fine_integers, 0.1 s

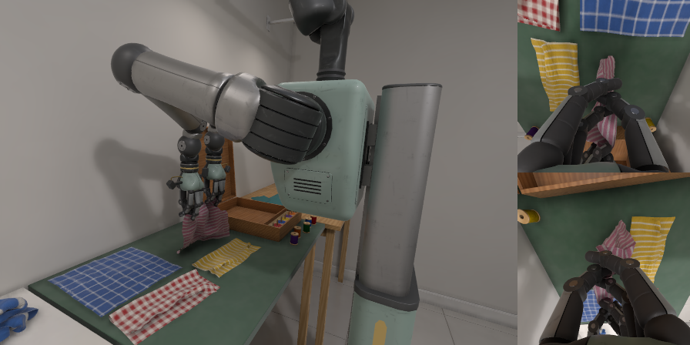R 498 -139 162, 0 0 -100, -100 1 0, 0, tips 0 5 142, 23 -15 138, 0 17 152, -23 -10 140. L 497 -10 144, 0 0 -100, 100 -4 0, 0, tips 0 -5 141, 23 15 139, 0 -17 152, -23 14 140. Base. Camera -90 622 437, 45 -88 -16, -88 -47 5
49816,-13874,16167,-22084,22278,33,0,0,492,14163,2303,-1542,13786,0,1689,15171,-2303,-1041,14036,49720,-1044,14405,-22664,-21755,84,0,0,-450,14104,2303,1521,13851,0,-1658,15155,-2303,1392,13953,0,0,0

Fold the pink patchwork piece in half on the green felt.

49223,-13567,17578,-22068,22292,29,3,0,2652,12426,2303,-1508,13784,0,-1810,13534,-2303,-1364,13858,49128,-840,15926,-22557,-21851,91,0,0,-2411,12491,2303,1550,13789,0,1843,13573,-2303,1643,13804,2,3,0
